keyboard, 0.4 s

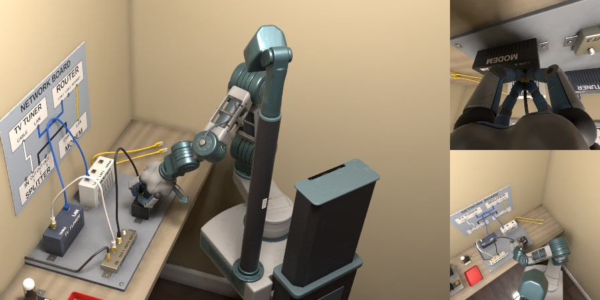R -165 1222 1360, -50 81 30, -86 -41 -31, 12, tips 0 -16 157, 17 0 157, 0 16 157, -16 0 156. Base. Camera 1312, 4 61 79, 100 -7 0

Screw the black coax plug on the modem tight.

> w1 q5 z5 thumb 0 -18 8 index 26 0 13 middle 0 25 13 ring -23 0 12
